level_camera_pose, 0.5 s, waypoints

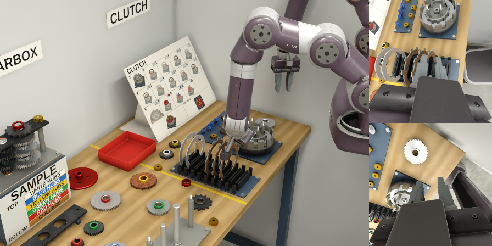R 368 842 1734, 0 100 0, 99 0 13, 30. L 169 854 1391, 12 70 71, 80 35 -48, 15. Base. Camera 1019, 0 50 87, 100 0 0
R592710684500600500599500513030 L542713598512570571580535452015 B500500500

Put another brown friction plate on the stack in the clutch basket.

R592710684501600500599499513030 L529716586536571561585503447015
